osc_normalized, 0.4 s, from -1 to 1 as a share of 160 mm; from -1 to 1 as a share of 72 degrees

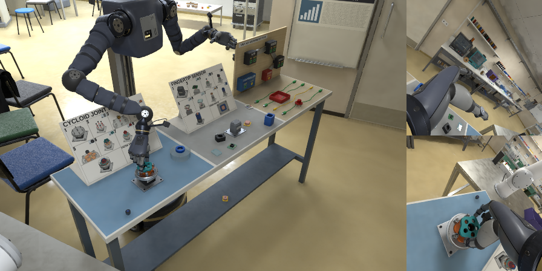R 417 -501 97, 0 0 -100, 32 -95 0, 39, tips 15 10 124, 15 84 125, 7 43 67, -10 41 60, -21 40 55. L 460 166 465, 35 -93 -7, -94 -35 -6, 96, tips 15 12 123, 21 -106 124, 4 -106 125, -13 -107 122, -28 -104 102. Base. Camera 1140 -1313 963, -39 73 -56, 88 48 1

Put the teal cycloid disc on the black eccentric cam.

[0.003, -0.001, -0.058, 0.000, 0.000, 0.000, 0.49, 0.000, 0.000, 0.000, 0.000, 0.000, 0.000, 0.000, 0.000, 0.000, 0.000, 0.000, 0.000, 0.000, 0.000, 0.000, 0.000, 0.000, 0.000, 0.000, 0.000, 0.000, -1.00, 0.000, 0.000, 0.000, 0.000, 0.000, 0.000, 0.000, 0.000, 0.000, 0.000, 0.000, 0.000, 0.000, 0.000, 0.000, 0.000, 0.000, 0.000]
